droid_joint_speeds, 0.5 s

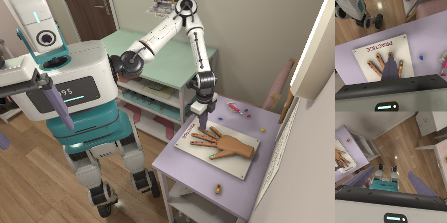R joints 151 9 -114 75 -30 99 -122, 372 -26 422, 0 0 -100, 0 -100 0, 128. L joints 42 123 -72 131 93 -56 -139, 204 482 45, 0 0 -100, -49 87 0, 0. Torso joints 378. Base. Camera 751 183 739, -70 18 -69, 32 94 -9

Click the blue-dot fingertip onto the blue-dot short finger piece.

[-0.01, -0.03, 0.00, -0.04, 0.00, 0.01, 0.00, 0.00, -0.05, -0.09, -0.08, -0.05, -0.10, 0.09, 0.05, 1.00, -0.001, 0.000, 0.000, 0.000]
